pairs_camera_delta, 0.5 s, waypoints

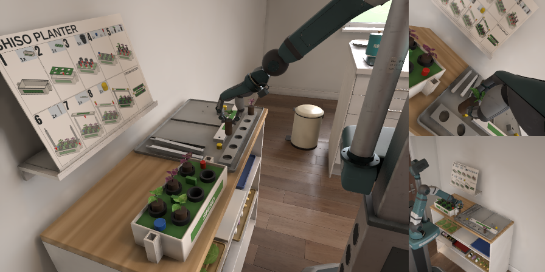R 83 -55 903, -5 84 53, -93 -24 29, 21, tips 15 29 125, 21 65 126, 4 64 125. Base. Camera 1438, -4 -86 -51

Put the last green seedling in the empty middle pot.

position x=+0 y=+0 z=+0 rotation rx=+0.2 ry=+0.1 rz=+0.0 grip=-15 thumb thumb_x=+1 thumb_y=+4 thumb_z=-1 index index_x=+0 index_y=-3 index_z=-1 middle middle_x=+0 middle_y=-1 middle_z=+0 | base forward=-151 left=+2 turn_left=-1.6
